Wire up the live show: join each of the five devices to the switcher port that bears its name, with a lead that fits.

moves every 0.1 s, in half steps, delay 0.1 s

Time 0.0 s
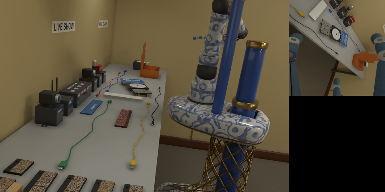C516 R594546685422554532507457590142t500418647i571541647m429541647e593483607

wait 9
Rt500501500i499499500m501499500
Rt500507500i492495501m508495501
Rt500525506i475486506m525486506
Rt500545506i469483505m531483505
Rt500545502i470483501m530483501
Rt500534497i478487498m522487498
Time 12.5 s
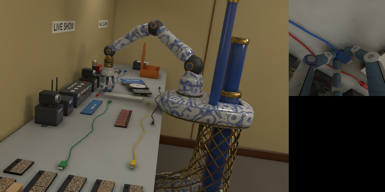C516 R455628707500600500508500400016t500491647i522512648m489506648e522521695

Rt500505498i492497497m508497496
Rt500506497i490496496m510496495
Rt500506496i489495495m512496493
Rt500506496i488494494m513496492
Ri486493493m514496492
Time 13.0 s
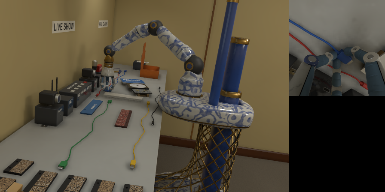C516 R455628707500600500508500400013t500492646i521513647m490505647e522521695

hold
hold
R500488500
R500476500
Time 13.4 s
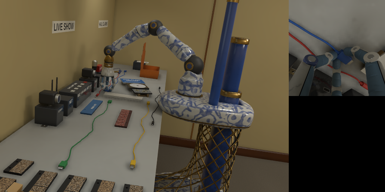C516 R455628707500600500508500400013t500492646i521512647m490505646e522521695

R500464500
R500460500
R500472500
hold
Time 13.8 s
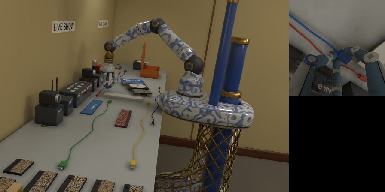C516 R455620707500600500508500400013t500492646i521512647m490505646e524518695

hold
hold
R501480494498504499500
R505458487497510501500
R513446470495522501500
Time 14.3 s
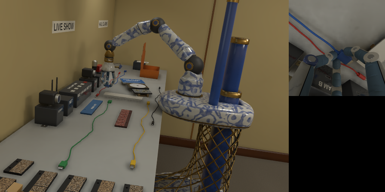C516 R455619707500600500507500400013t500492646i521512647m490505646e525517694

R517444456490530501500
R517448447487534502500
R519452444486536504500
R522454443488536505500
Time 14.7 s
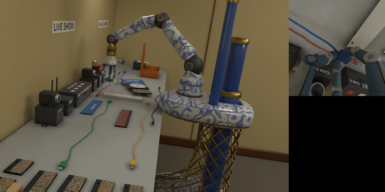C516 R458607698498600494487494401013t500492646i521512647m490505646e531508690

R523454442488536505500
R521456441490536506500
R521456441490536506500
R522456439490536506500
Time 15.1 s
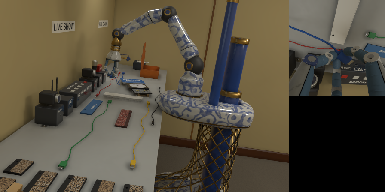C516 R462596684489599487459484410013t500492646i521512647m490505646e542496681

R520458438489536507500
R520460435490534508500
R518462434490534508500
R513468431492536509500
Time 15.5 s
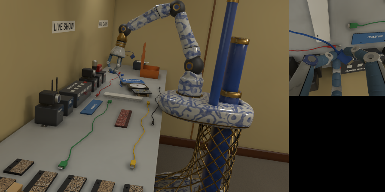C516 R466589672481597484441476423013t500492646i521512647m490505646e549490674

R508476428493536508500
R497490426495534509500
R485502426494534510500
R474518434496536511500
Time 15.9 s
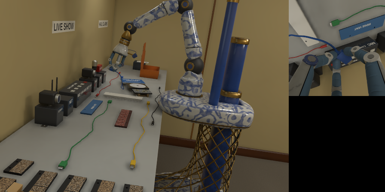C516 R466584654469594487423467445013t500492646i521512647m490505646e557485663

R468532440496536511500
R462542450497536512500
R458550457497536512500
R457554463499536513500
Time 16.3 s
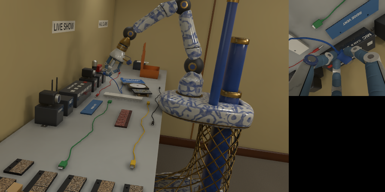C516 R460590643460591493415460465013t500492646i521512647m490505646e552487659

R458554468499534513500
R464546474500528512500
R471534483502520508500
R483518493
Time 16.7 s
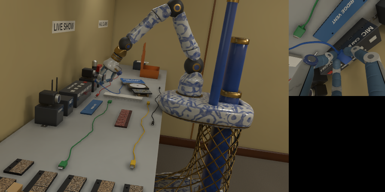C516 R451601636452588502413453486013t500492646i521512647m490505646e541492647

R494506499501504503500
hold
hold
R494512499500500488500
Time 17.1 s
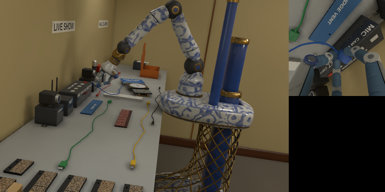C516 R449603635450587505413451490013t500492646i521512647m490505646e539493642

R488524493499500478500
R483532490497500470500
R482532487496500467500
R482534487494502466500
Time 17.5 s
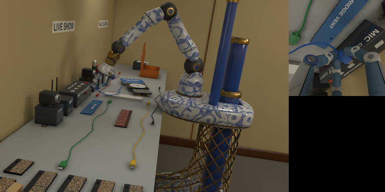C516 R447607634462593504408463491013t500492646i521512647m490505646e532498646

R480534486494500466500
R480534486496500467500
R481532489496500472500
R486528492497500482500
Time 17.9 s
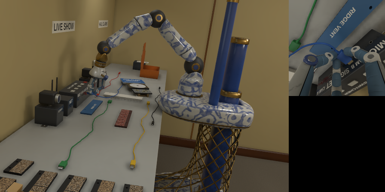C516 R444615631487599501401487492013t500492646i521512647m490505646e518509650

R492522493
R498512496
R498504499500500500500
hold
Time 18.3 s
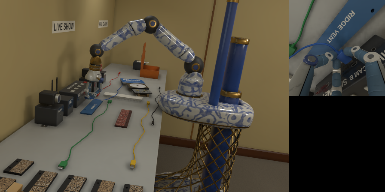C516 R442620629495600500400495492013t500492646i521512647m490505646e513516650

hold
R497500501
R492502502
R490502501
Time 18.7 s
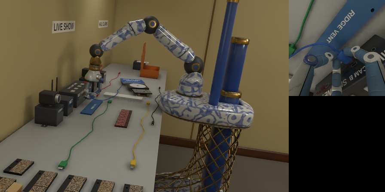C516 R442620629495600499400495492013t500492646i521512647m490505646e512517650

R492500502
R493500500
R492500502
R488498500
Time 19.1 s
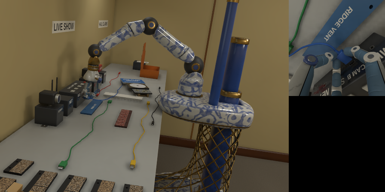C516 R440620630495600500400495492013t500492646i521512647m490505646e511518650

R487498502
hold
Rt500501501i497501501m502502501
Rt500503501i495502501m503503501
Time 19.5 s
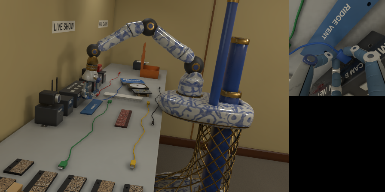C516 R438620630495600500400495492013t500491646i522510646m491504646e510520650

Rt500504500i492503500m504504500
Rt500507498i490503498m506504499
R496498500501500503500t500509496i488502496m508504497
R493498500501500510500t500510494i487501494m509504496
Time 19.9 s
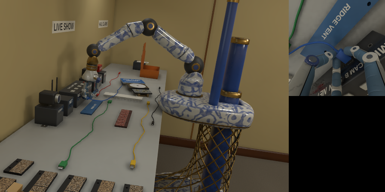C516 R438620630495600500400495492015t500490648i522512648m490505648e510520650

R488498500502500520500
R486498501502500524500
R483498501501500526500t500501499i497497499m503498499
R483498501502502524500i496494499m505496498
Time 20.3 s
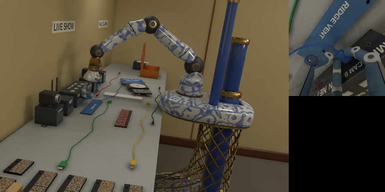C516 R437620630485599501401485492014t500492647i521514647m490506647e513516649

R482500503501502522500t500502498i494493498m506496497
R480502502502500513500t500508496i492495497m508498496
R479500504t500515494i490498497m510502496
Rt500523491i488502497m511506497
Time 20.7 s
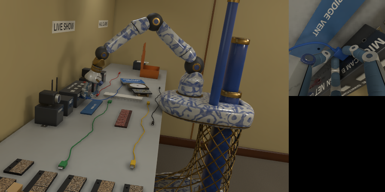C516 R435619630473596502404473492017t500484649i522508647m490501646e516513646

R482502503
R482504503500500504500
Rt500513494i498504499m501503500
Rt500519491i498505499m501505501
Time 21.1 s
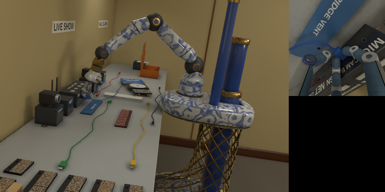C516 R436619630473596502404473492016t500485650i521510647m491503647e516512646

Rt500524486i496506498m502506500
R492504502t500531481m503507500
R501504503t500535477i496501499m504507500
R507504500t500536475i496495500m506504499
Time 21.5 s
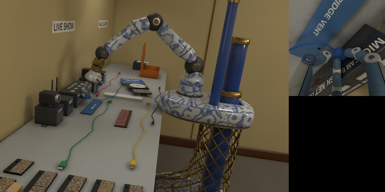C516 R436619630473596502404473492017t500487648i520516646m490507647e516512646

R508500498t500506499i500490501m502494499
R503498499t500496503i498482499m504487496
Rt500488506i494480496m506483494
Rt500487505i490484494m507486493
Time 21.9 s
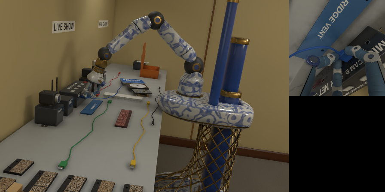C516 R438620630471596502404472492013t500495646i524511648m490505647e518510646

Rt500489504i486494494m507494495
Rt500483501i502501498m495502498
Rt500493498i517512502m486509502
Rt500500497i520513504m485510503
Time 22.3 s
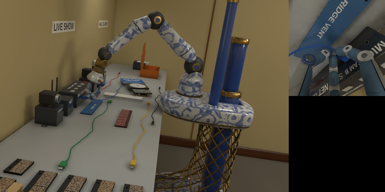C516 R438620630471596502405471492014t500479651i516497643m494494642e518510646

Rt500505498i522517504m490507503
Rt500505499i508510502m496506502
Rt500504499i496505501m499506502
Rt500503499i490501499m500506501
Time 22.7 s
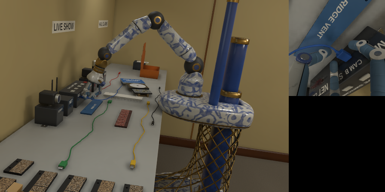C516 R438620630471596502405471492040t500479648i539514648m480504645e518510646

Rt500502499i491500499
Rm500503500
hold
hold
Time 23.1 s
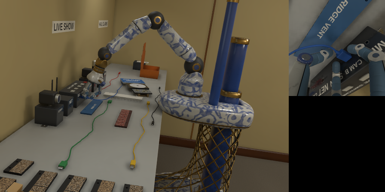C516 R438620630471596502405471492033t500482647i529516647m480510646e518510646

R508478502500502500500i499500500
R518458513500506500500
R528452542501518503500
R536462572501530505500
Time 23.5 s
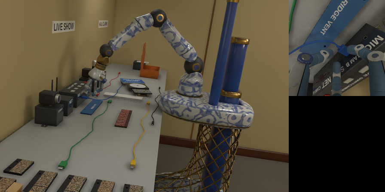C516 R441614632471596503404471495032t500482647i528516647m480511646e521507646

R538476590501536505500
R535488598502538504500
R530498599502540504500
R528502598504540505500
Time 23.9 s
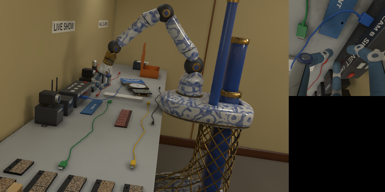C516 R448610652469594512408467520032t500482647i528516647m480511646e530499649

R528504598504538505500
R528504598504538505500
R528504598505540503500
R528504598505540503500e497502510
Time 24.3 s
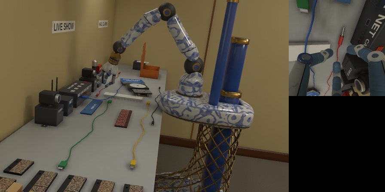C516 R455611676471593524420463548032t500482647i528516647m480511646e532497650

R525506599507538504500e491506511
R525506599507538504500
R525504599506540501500
R525504599506540501500
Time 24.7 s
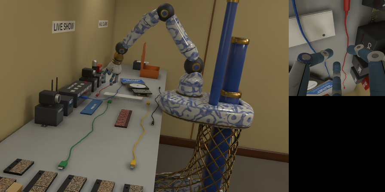C516 R460612694477591534435459565032t500482647i528516647m480511646e531498652

R525506599506538501500
R524504598508538502500
R523504599508538502500
R523504599506538501500
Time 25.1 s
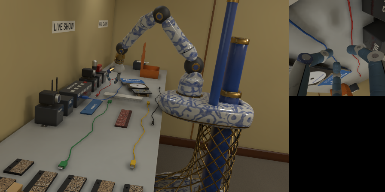C516 R466613716487589543457456578032t500482647i528516647m480511646e526502656

R523504599506540501500
R522506597507538500500
R518504580507528500500
R514502559504518500500
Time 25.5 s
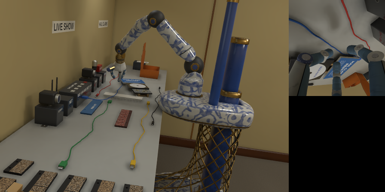C516 R472614739501587549482452586032t500482647i528516647m480511646e519510663

R508500530502510501500
hold
R500500500
hold
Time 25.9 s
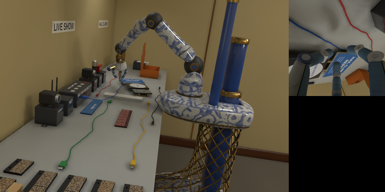C516 R473614743502587550486451586032t500482647i528516647m480511646e518511665

hold
B499495500
B497487500
B495477500
B492469499
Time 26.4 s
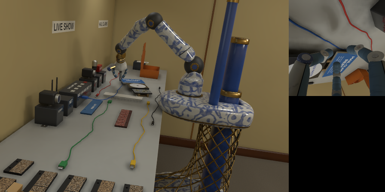C516 R474614746502587550485451586032t500482647i528516647m480511646e519511670

B491461499
B490456499
B489453500
B488452500
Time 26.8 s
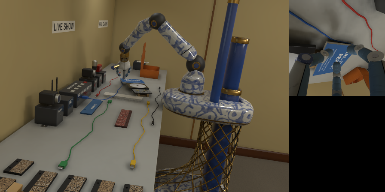C516 R479614760503587550486451586032t500482647i528516647m480511646e524511683

B489453499
B490455499
B491460499
B492466500
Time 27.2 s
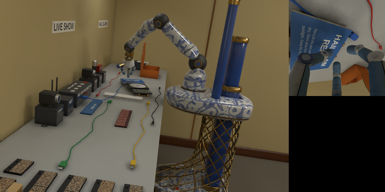C516 R487614782503587550486451586032t500482647i528516647m480511646e532511707

B494474500
B496483500
B498492500
hold
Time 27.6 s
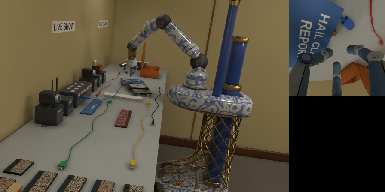C516 R490614792503587549486451586032t500482647i528516647m480511646e534511714

hold
hold
hold
R486500501
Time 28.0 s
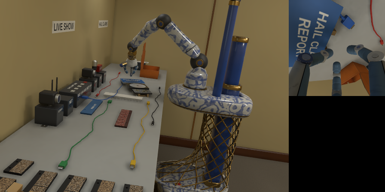C516 R490614792503587550486451586032t500482647i528516647m480511646e535511714

R468500502
R450500503
R438500503
R442500503
